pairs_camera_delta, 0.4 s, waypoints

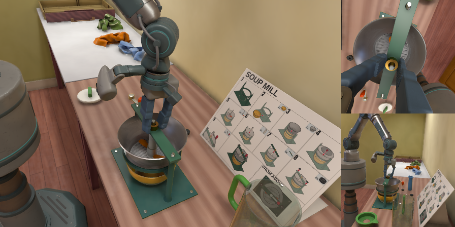R -61 36 677, -16 81 56, -87 15 -47, 29. Camera 1413, 8 -80 -60

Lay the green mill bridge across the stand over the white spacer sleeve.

position x=+0 y=+4 z=+2 grip=-29
